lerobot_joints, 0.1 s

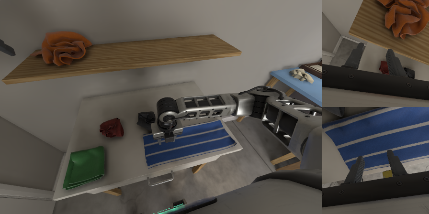R joints 58 35 -86 117 -120 91 84, 325 -98 871, 0 -3 -100, -3 -100 3, 50. L joints 85 62 -52 114 66 -99 51, 495 310 1223, 64 10 -76, 16 -99 0, 50. Torso joints 474. Base. Head -14 49. Camera 116 -19 1344, 64 -16 -75, -25 -97 0
{"right_j1.pos": 57.9, "right_j2.pos": 34.6, "right_j3.pos": -85.8, "right_j4.pos": 117.4, "right_j5.pos": -120.1, "right_j6.pos": 90.9, "right_j7.pos": 83.9, "right_grip.pos": 45, "left_j1.pos": 85.2, "left_j2.pos": 61.7, "left_j3.pos": -52.1, "left_j4.pos": 113.8, "left_j5.pos": 66.3, "left_j6.pos": -98.8, "left_j7.pos": 50.9, "left_grip.pos": 45, "t1.pos": 473.8, "forward.pos": 0.0, "left.pos": 0.0, "turn_left.pos": 0.0, "pan.pos": -14.2, "tilt.pos": 48.6}

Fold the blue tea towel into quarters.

{"right_j1.pos": 58.0, "right_j2.pos": 24.1, "right_j3.pos": -86.6, "right_j4.pos": 109.8, "right_j5.pos": -120.8, "right_j6.pos": 92.5, "right_j7.pos": 85.1, "right_grip.pos": 45, "left_j1.pos": 85.2, "left_j2.pos": 61.7, "left_j3.pos": -52.1, "left_j4.pos": 113.9, "left_j5.pos": 66.3, "left_j6.pos": -98.8, "left_j7.pos": 50.9, "left_grip.pos": 45, "t1.pos": 473.8, "forward.pos": 0.0, "left.pos": 0.0, "turn_left.pos": 0.0, "pan.pos": -14.2, "tilt.pos": 48.6}
